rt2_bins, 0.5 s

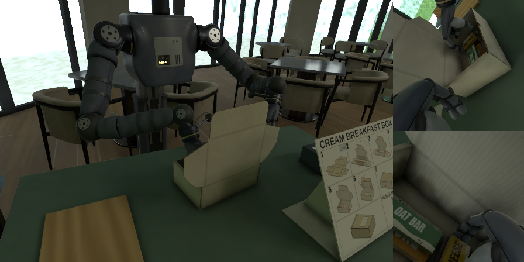R 512 -72 818, 0 0 -100, 100 10 0, 55, tips 15 8 124, 23 78 125, 6 78 125, -10 43 56, -22 42 51. L 500 210 885, 30 1 -95, -29 95 -8, 27, tips 15 -26 124, 24 -67 125, 7 -68 125, -10 -40 66, -22 -39 60. Base. Camera 1042 -454 1311, -75 49 -44, 53 85 3

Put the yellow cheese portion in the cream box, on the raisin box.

0 128 128 128 128 128 128 147 128 128 128 128 128 128 128 128 128 128 128 128 128 128 128 108 110 140 108 148 96 184 128 128 128 128 128 128 128 128 128 128 128 128 128 128 128 128 128 128
